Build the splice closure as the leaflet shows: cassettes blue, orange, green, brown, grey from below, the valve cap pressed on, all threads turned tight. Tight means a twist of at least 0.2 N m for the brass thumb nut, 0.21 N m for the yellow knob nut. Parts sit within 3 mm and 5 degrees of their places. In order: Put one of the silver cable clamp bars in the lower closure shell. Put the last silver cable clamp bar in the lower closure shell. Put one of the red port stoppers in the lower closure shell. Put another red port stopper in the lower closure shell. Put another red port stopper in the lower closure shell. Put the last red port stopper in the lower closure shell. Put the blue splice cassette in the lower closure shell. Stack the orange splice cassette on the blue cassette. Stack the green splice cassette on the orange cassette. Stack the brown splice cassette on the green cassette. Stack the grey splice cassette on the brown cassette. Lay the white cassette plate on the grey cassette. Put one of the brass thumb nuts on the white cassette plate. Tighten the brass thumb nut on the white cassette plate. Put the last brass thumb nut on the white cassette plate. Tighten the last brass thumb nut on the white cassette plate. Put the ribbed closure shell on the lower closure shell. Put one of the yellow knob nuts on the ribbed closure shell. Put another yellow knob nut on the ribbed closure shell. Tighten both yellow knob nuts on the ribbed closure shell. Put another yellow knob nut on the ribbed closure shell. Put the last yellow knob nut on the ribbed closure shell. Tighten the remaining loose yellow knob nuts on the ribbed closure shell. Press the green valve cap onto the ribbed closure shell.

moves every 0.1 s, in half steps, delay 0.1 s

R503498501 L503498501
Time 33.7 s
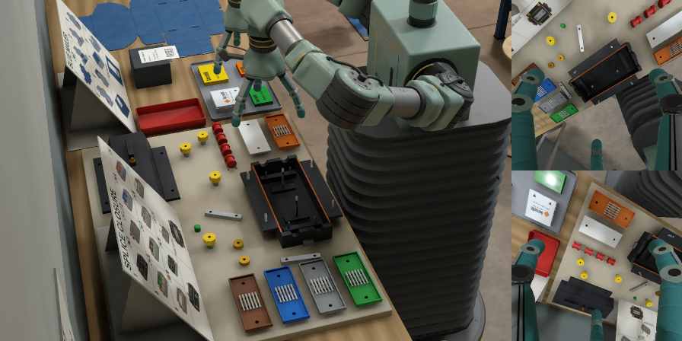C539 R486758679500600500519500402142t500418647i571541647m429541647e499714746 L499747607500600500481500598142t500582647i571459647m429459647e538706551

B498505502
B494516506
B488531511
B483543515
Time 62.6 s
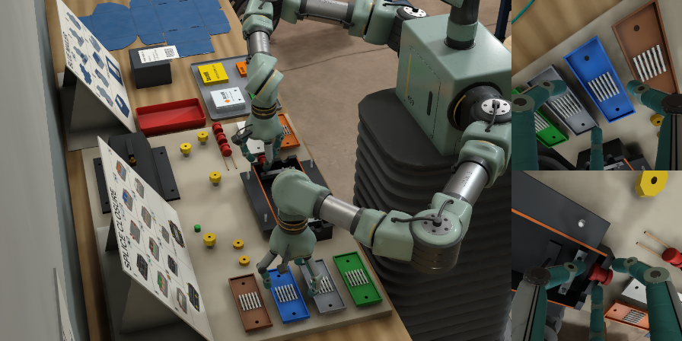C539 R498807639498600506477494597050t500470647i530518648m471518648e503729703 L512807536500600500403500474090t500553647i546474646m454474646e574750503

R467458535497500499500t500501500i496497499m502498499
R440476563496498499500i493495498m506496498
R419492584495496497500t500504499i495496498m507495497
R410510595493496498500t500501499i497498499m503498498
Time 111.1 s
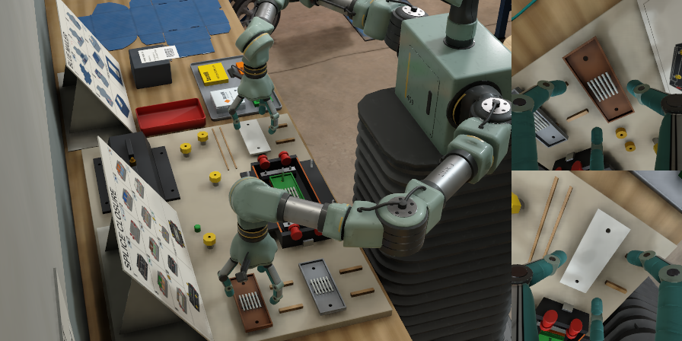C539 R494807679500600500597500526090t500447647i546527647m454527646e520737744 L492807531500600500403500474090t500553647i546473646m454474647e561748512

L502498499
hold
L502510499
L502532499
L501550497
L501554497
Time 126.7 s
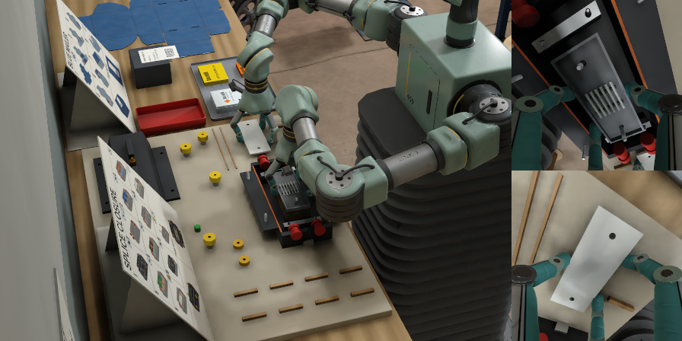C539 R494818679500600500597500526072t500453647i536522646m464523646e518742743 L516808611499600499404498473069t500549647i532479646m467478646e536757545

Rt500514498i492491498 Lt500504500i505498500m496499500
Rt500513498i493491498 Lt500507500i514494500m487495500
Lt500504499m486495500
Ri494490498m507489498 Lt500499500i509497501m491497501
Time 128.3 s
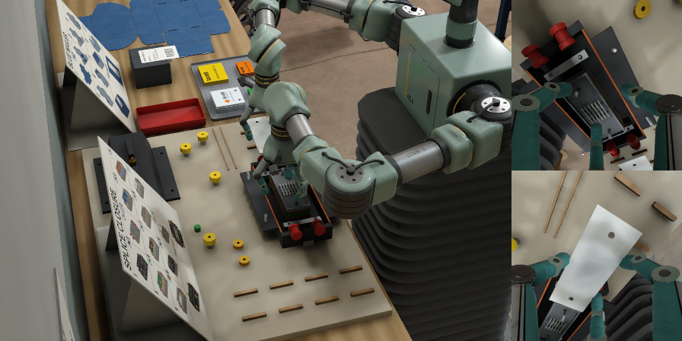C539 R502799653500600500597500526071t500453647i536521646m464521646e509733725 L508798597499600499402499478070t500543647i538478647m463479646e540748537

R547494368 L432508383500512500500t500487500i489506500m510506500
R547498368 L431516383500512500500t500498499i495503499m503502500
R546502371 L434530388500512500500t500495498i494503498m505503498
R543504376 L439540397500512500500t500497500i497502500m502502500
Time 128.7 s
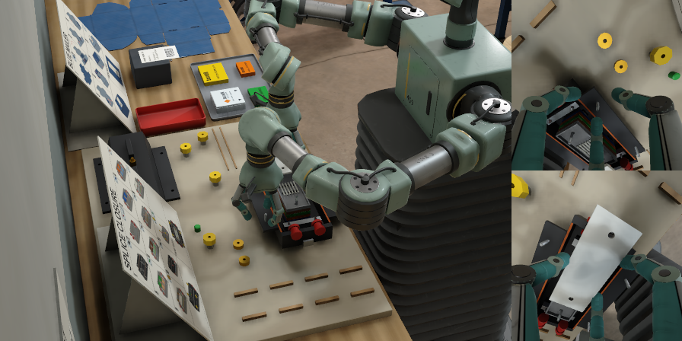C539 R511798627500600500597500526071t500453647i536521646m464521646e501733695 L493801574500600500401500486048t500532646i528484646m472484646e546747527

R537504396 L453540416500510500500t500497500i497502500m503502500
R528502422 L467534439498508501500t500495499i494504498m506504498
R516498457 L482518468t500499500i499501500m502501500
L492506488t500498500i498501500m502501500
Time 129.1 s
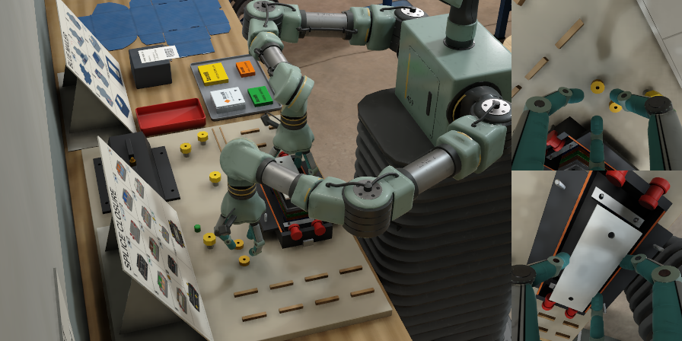C539 R516799611500600501597500526071t500452647i535521646m464521646e501734681 L486808562501600500400501491038t500527646i523487645m477487645e547749526

Lt500495499i494503499m505503499
Lt500499500i499500500m501500500
Lt500502501i502499501m498499501
hold
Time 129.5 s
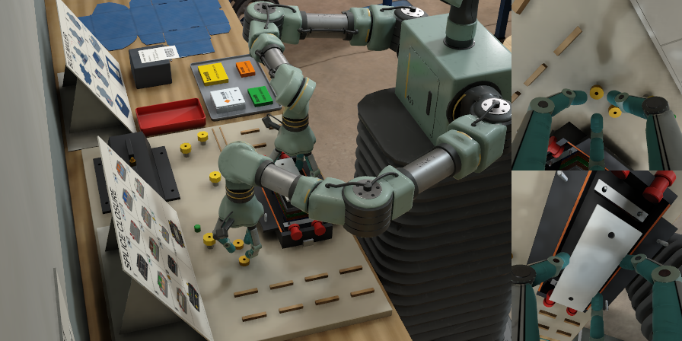C539 R516799610500600500597500526071t500452647i536521646m464521646e501734678 L486808561500600499400500492034t500526646i521488646m478488645e547749526

hold
R501498504 L504496505
L502496506
R502498506 L502496506
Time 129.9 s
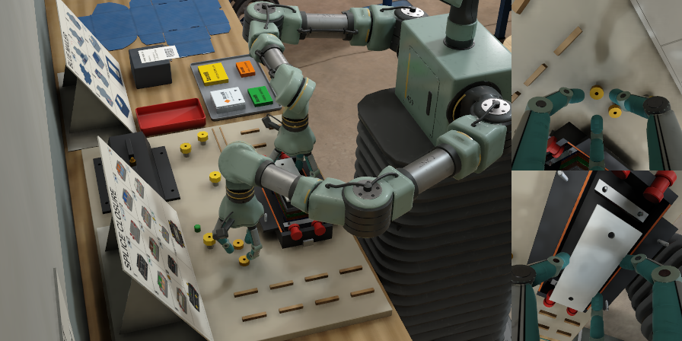C539 R516799610500600500597500526071t500452647i536521646m464521646e501734679 L486808561500600499400500492039t500528647i524486647m476486646e547749526

R501498504
hold
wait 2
R503502503
R503508503502500499500
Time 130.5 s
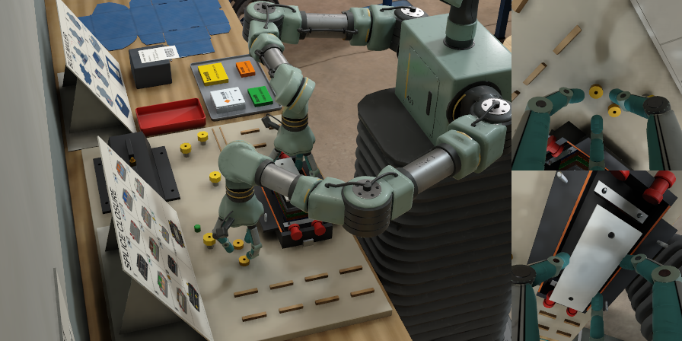C539 R516799611500600500597500526071t500452647i536521646m464521646e501734679 L486808561500600499400500492039t500528647i524486647m476486646e547749526

R503512503
R503510501
R503506503
R501504504
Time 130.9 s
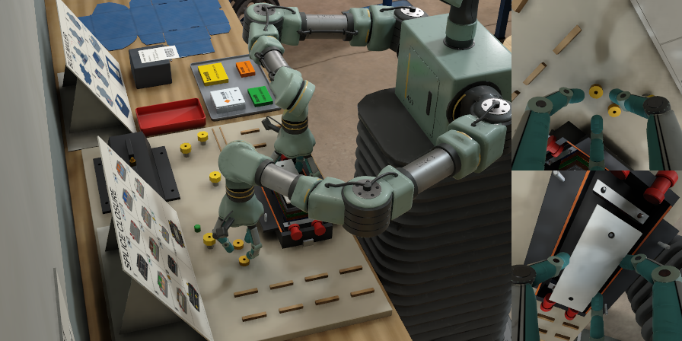C539 R516802611500600501597499526071t500452647i536521646m464521646e501736678 L486808561500600499400500492039t500528647i524486647m476486646e547749526

hold
R500500500 L503500501
R502498499 L503520501
R504500499 L503540501
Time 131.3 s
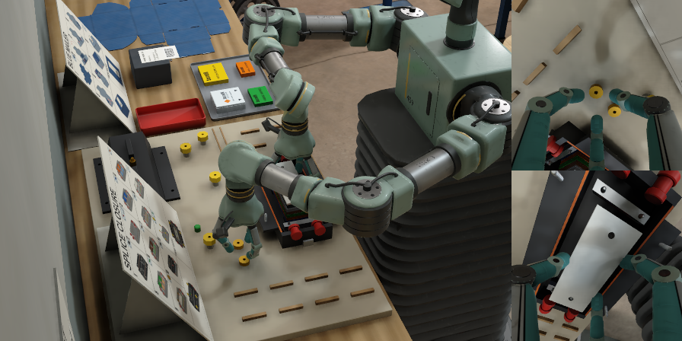C539 R516802611500600501597499526071t500453647i535521646m464521646e501736678 L486808561500600499400500492039t500528647i524486647m476486646e547750526

R504500501i490493498m511493498 L503552501
R505500503 L503546503t500496500i496502500m503502500
R503504503 L503528503t500489500i491505500m509505500
R501508504i494492498m505492498 Lt500496499i496502499m504502499
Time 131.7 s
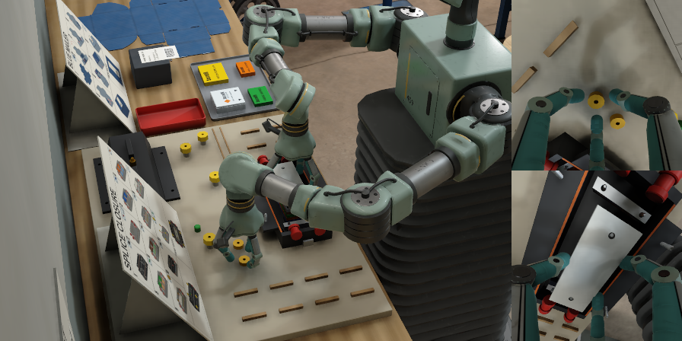C539 R517803611500600501597499526066t500453647i531522646m469522646e501736678 L486817561500600500400500492036t500526647i522487647m477487646e547755527

R501514502 L501500502t500498500i498501500m502501500
R501514502i498491498m501491499 Lt500499500i499500500m501500500
R501510502 Lt500494498i494503498m505503498
Rt500511498i498495499m502495499 L503496501t500497500i498501500m502501500
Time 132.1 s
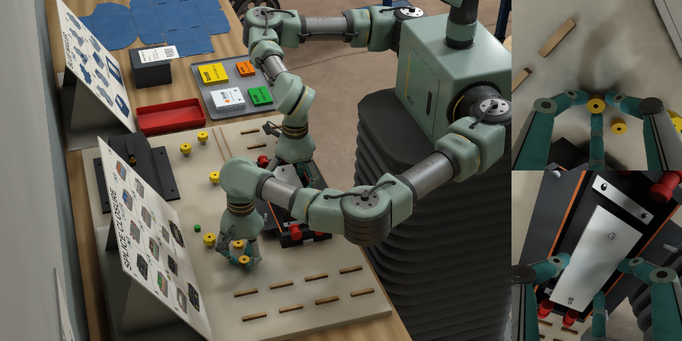C539 R516805611500600501597499526065t500453647i530521646m470521646e500738678 L486818561500600499400500492026t500521647i518489646m481489646e547755527

Rt500504500i499498500m501498500 L503488501
R503496501t500499500i500501500m500501500 L506476505t500497499i496503498m504502498
R503480501t500498500i502501500m498501500 L517458520t500493497i491506496m509505496
R500462506t500497500i503501500m497501500 L535444539502502499500t500492496i489507494m511506494
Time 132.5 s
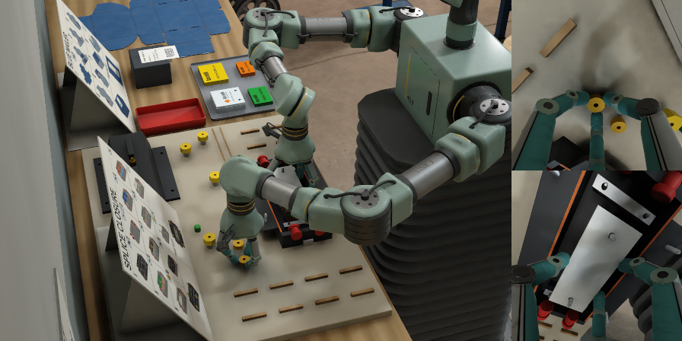C539 R516805611500600501597499526067t500451647i531523646m470523646e500738678 L486816562500600499400500492019t500517646i515491646m484491645e547753526

R490448535t500496500i504501500m496502500 L557438564502504499500t500496499i495503498m505503499
R478446572t500500499i500495501m500495501 L574440584500504500500t500498500i497501499m503502500
R463450612t500500499i493491501m507491501 L584448597500506500500t500506503i506496504m493496504
R454456636t500500499 L587456605i507496504m494496504
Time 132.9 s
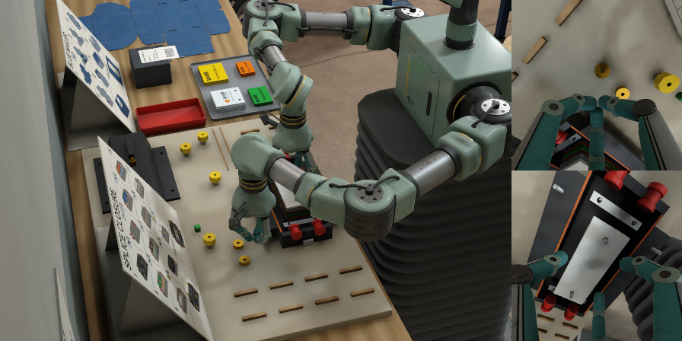C539 R514797618500600501597500526071t500449646i533521646m467521646e501731690 L496806573499600500400499494004t500511644i508496642m491495643e548748526

R447460648t500503501i499498500m501498500 L588462603499504498500e479498527
R461470612500500500500t500510500i495497498m504497498 L565472576499504498500i503498502
R481482560t500508501i497498500m503498500 Lt500500501
Rt500512500i496498500 L511494509
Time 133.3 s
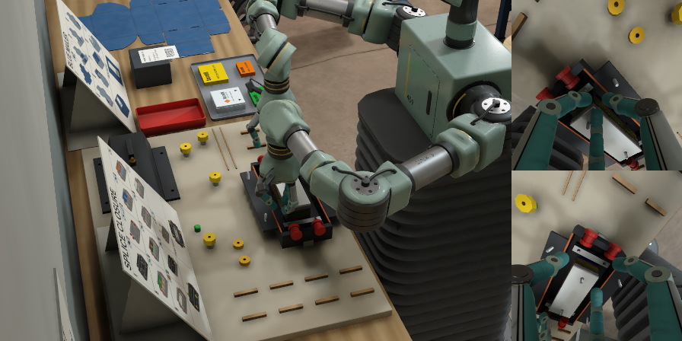C539 R506791641500600500597500526056t500455646i527515646m473515646e505728712 L509800589499600499400499497018t500517646i515492646m486492646e545748529

Rt500512500
Rt500512500
Rt500502499i497498499m504498499 L502498499
Rt500504498i492496497m508496497
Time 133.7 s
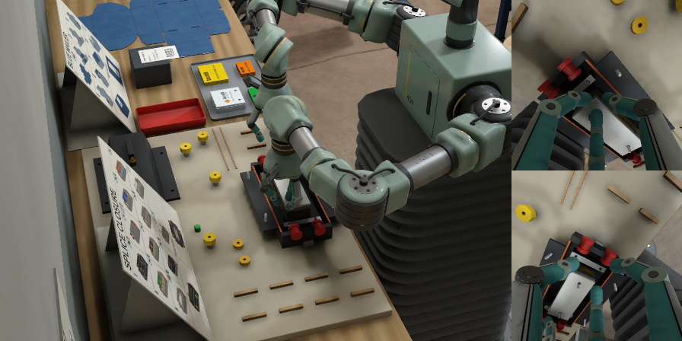C539 R505791641500600500597500526043t500468647i524514646m475514647e505728711 L510800589500600500400500497018t500517647i515491647m486491647e545748529

Rt500501500i499500500m501500500 L499498498
Rt500506499i497498499m503498499 L486500481
Rt500508499i495497498m506497498 L469502459500498500500t500504500i503498500m496498500
Rt500501501i504502501m497502501 L443506432500496500500t500511500i509495500m490495500
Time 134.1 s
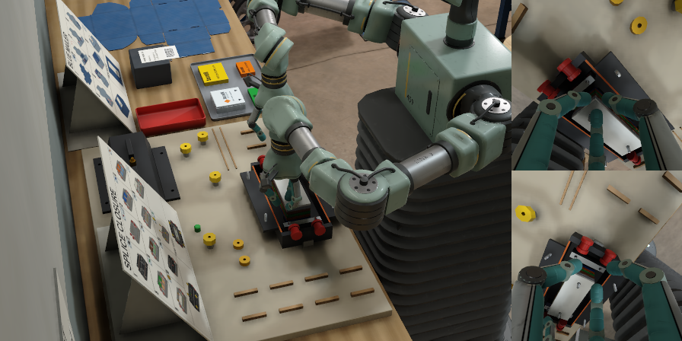C539 R505791642500600500597500526036t500470646i521512645m479512646e505728711 L509800589500600500400500497018t500517647i515491647m486491647e545748529

Rt500499502i505503502 L427510412500494500500i509495500m491495500
L417520400501494502500
Rt500499500 L419530401
L433534418499496503500
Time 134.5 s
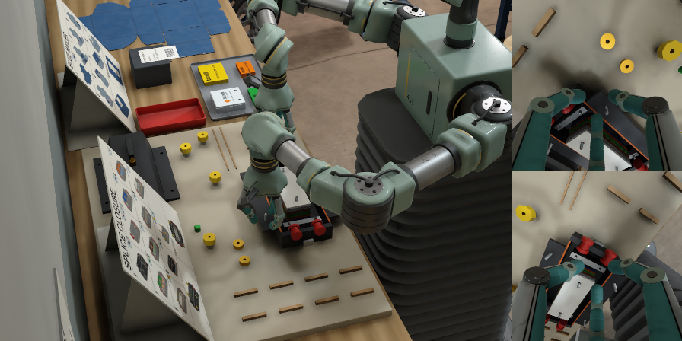C539 R505791642500600500597500526039t500472647i524514646m477513646e505728711 L495803573501600500400501494038t500527647i523486647m477487647e548747526

L452530439
L475518468
hold
L499498498
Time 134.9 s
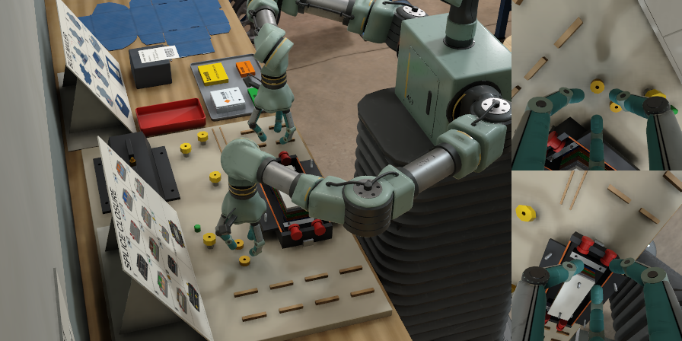C539 R505791642500600501597500526040t500472646i524514647m476514646e505728711 L487808562500600500400500492039t500528647i524486647m476486647e547749526

hold
L503496501500498500500
hold
hold
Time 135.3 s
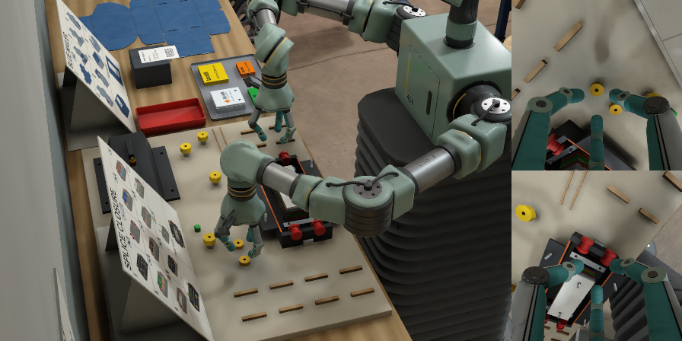C539 R505791642500600500597500526040t500472646i524514647m476514646e505728711 L487808562500600500400500492039t500528647i524486647m476486647e547749526

L499520498
L499540496
L499554496
L501548497t500495500i496502500m504502500
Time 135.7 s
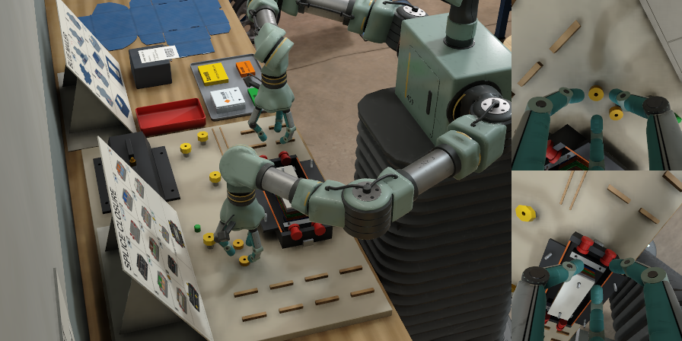C539 R505791642500600500597500526040t500472646i524514647m476514646e505728711 L486814562500600500400500491039t500528647i524486647m476486647e547752526

L502530499t500494500i491505500m509505500
Lt500494500i495503500
Lt500494500i495503500m505503500
Lt500498499i498501499m501501499
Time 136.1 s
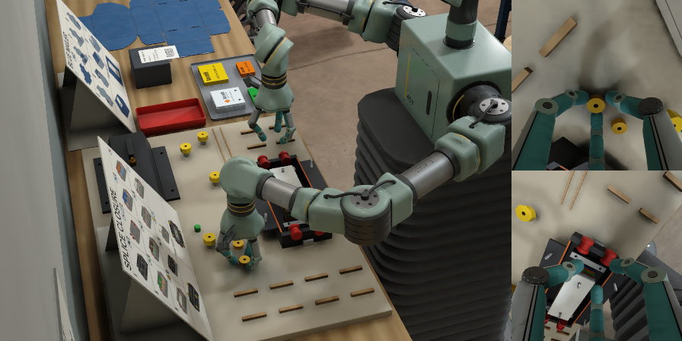C539 R505791642500600501597500526040t500472646i524514647m476514646e505728711 L486818562500600500400500491024t500521647i518490647m484491647e547755527

Lt500495498i493504497m505503497
Lt500493497i489506495m510505495
Lt500491496i487508494m512507494
Li488507494
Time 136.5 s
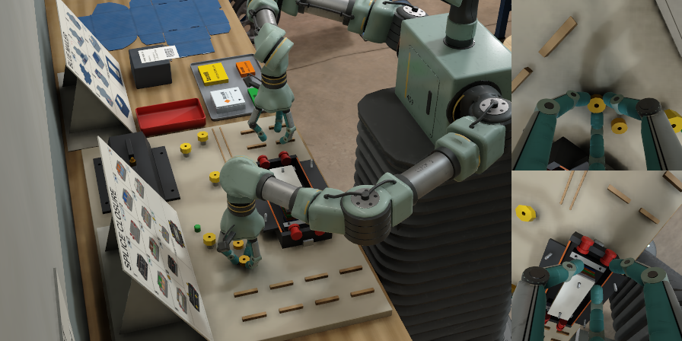C539 R505791642500600500597500526040t500472646i524514647m476514646e505728711 L486818561500600500400500491019t500518646i516491646m485492646e547755527

hold
Lm511505495
L503488501
L505476503
L518458517500502500500
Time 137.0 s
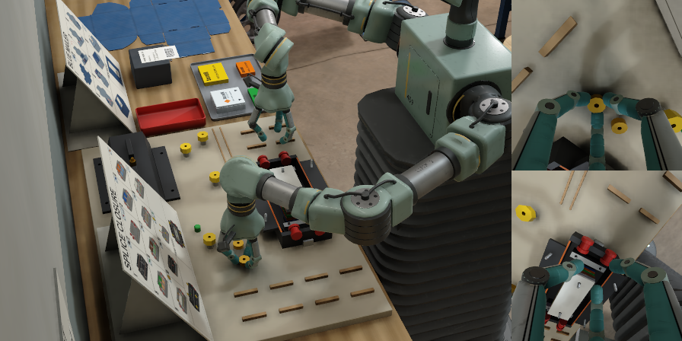C539 R505791642500600501597500526040t500472646i524514647m476514646e505728711 L486817562500600500400500491019t500518646i515491646m485492646e547754526

L535446537
L557440564500504500500
L572440585500504500500e497484503
L584446596500506500500
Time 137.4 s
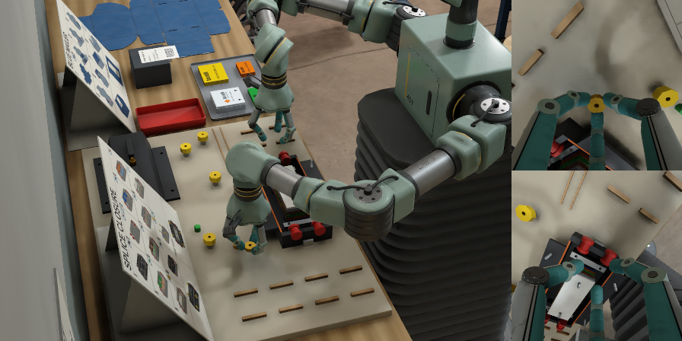C539 R505791642500600501597500526040t500472646i524514647m476514646e505728711 L491809567500600500400500493019t500518646i515491646m485492646e548750525

L588456601
L588462601500504500500
L584466597502504499500
L571470581501504497500
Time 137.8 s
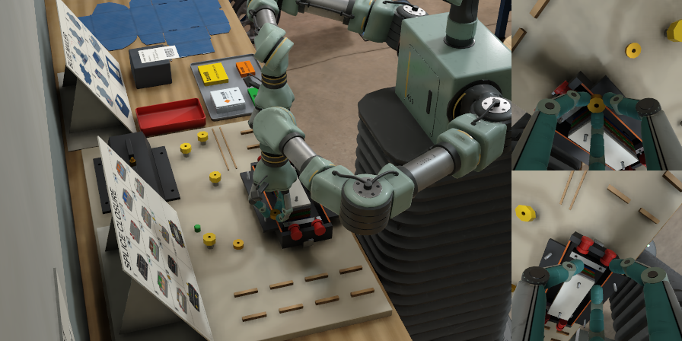C539 R505791642500600501597500526040t500472646i524514647m476514646e505727711 L506801585499600499400499495019t500518646i515491646m485492646e546748527

L554478561501504497500
L531486534
hold
hold
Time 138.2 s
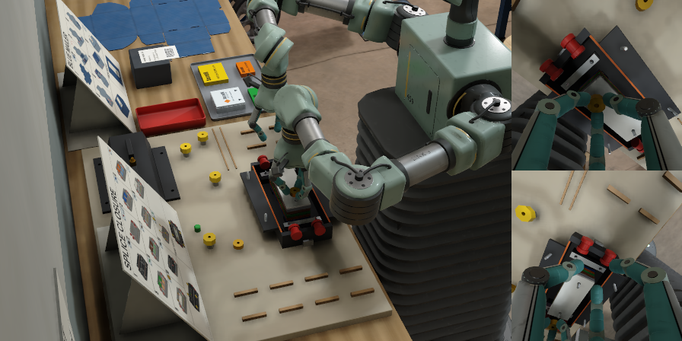C539 R505791642500600500597500526040t500472646i524514647m476514646e505727711 L516797597500600500400500498019t500518646i515491646m485492646e542747533

hold
hold
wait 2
L504498499m511504495
hold
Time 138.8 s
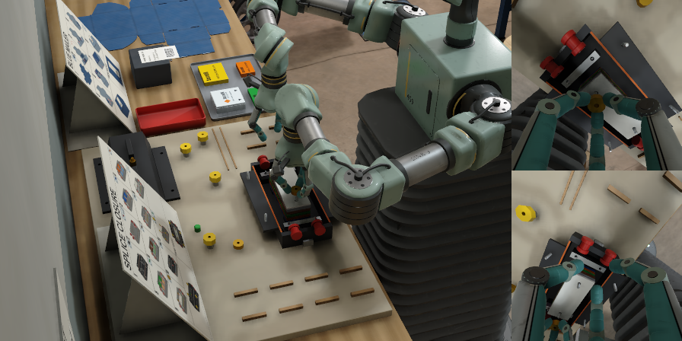C539 R505791642500600500597500526040t500472646i524514647m476514646e505727711 L516797597500600500400500498019t500518646i515491646m485492646e543747533

hold
L502498499
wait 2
L503508501
L504516501498492501500
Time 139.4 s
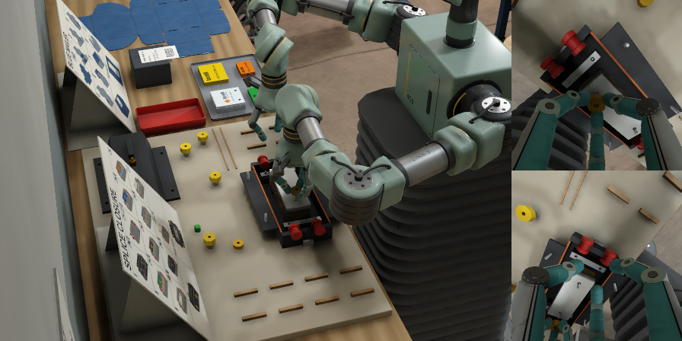C539 R505791642500600500597500526040t500472646i524514647m476514646e505727711 L517797597500600500400500498019t500518645i515491646m485492646e543747532

L504516501498454501500
L503508501500410500500
L503504501501378502500
L503502501501368502500e500550506
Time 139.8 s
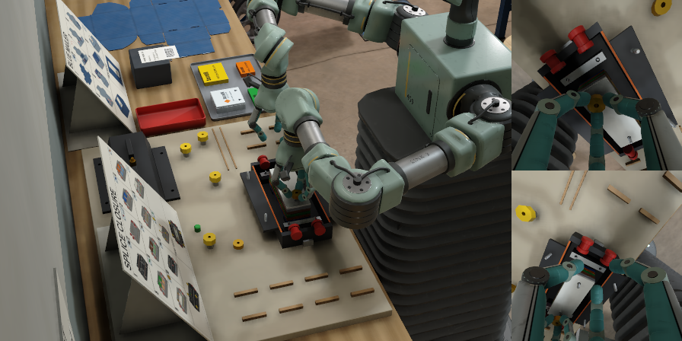C539 R505791642500600500597500526040t500472646i524514647m476514646e505727711 L517800597500600500406500465019t500518645i516491646m485492646e542753533

L503500501500366500500e499538509
L501500502500364500500e498522507
L498498501500364500500e499502503
L497498499500364500500e500500500
